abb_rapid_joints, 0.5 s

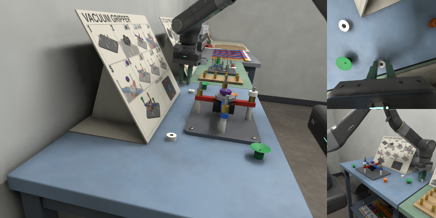R joints 18 58 65 0 57 -97, 629 -249 15, 0 0 -100, 98 -18 1, 22. Torso joints 469. Camera 426 703 257, 27 -89 -36, -95 -31 5
MoveAbsJ [17.6,58.3,64.7,0.0,56.6,-97.3], vmax, fine, tool0;
g_MoveTo 22.1;
Set_torso [468.9];

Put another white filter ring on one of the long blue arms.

MoveAbsJ [16.9,55.0,67.2,0.0,57.5,-95.3], vmax, fine, tool0;
g_MoveTo 13.7;
